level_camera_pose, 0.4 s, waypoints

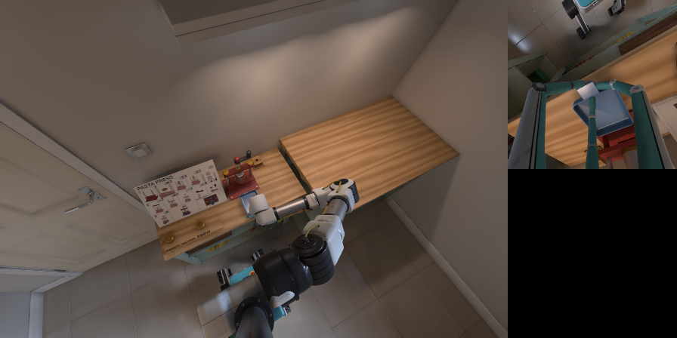R 6 1164 350, -4 99 13, -82 -11 56, 27, tips 0 -23 198, 12 8 197, -20 11 199. Camera 1212, 0 87 49, 100 0 0
R501791338496599513418489556027t500500500i500500500m500500500

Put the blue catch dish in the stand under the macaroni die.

R494792352497599513417490554012t499524493i491493497m529471482
